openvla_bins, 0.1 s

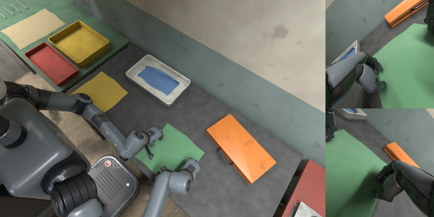R 123 302 928, -1 48 87, 67 -65 36, 31, tips 17 23 124, 26 71 124, 6 70 125, -13 40 67. L -36 175 998, 0 48 88, -66 66 -36, 31, tips 16 -24 124, 26 -71 125, 6 -70 125, -13 -40 67. Base. Camera 977, 0 -48 -88

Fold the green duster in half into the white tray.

128 128 130 128 128 128 83 128 128 128 128 128 128 128 128 128 128 128 128 128 129 129 128 128 128 82 128 128 128 128 128 128 128 128 128 128 128 128 128 128 128
